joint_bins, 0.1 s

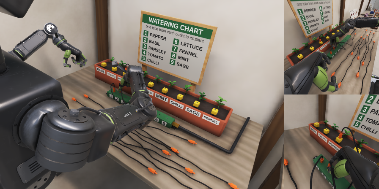R joints 65 -1 -64 51 62 -50 26, 607 132 78, -18 38 -91, 91 42 0, 1, tips 15 34 124, 16 57 125, 7 45 63, -10 43 56, -22 42 51. L joints 40 53 -13 85 95 -94 -7, 466 324 189, -34 -40 -85, -83 55 7, 26, tips 16 -18 107, 16 -76 108, 6 -44 74, -10 -40 66, -21 -39 59. Torso joints 414. Base. Camera -97 -470 664, 70 45 -56, 58 -81 8

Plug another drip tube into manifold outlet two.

128 128 129 126 130 128 126 0 128 128 128 128 128 128 128 128 128 128 128 128 128 128 128 128 128 128 128 128 128 128 71 128 128 128 128 128 128 128 128 128 128 128 128 128 128 128 128 128 128 128
